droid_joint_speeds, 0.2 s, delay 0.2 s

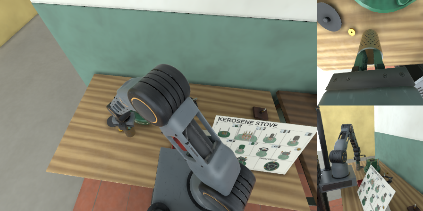R joints -60 42 106 0 33 55, 280 385 129, 0 -1 -100, 10 -100 1, 19. Torso joints 587. Base. Head 9 58. Camera 8 178 820, 52 8 -85, 16 -99 0

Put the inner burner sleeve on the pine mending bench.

[0.00, 0.10, -0.05, 0.00, -0.04, 0.00, 0.75, 0.000, 0.000, 0.000, 0.00, 0.00, 0.00]
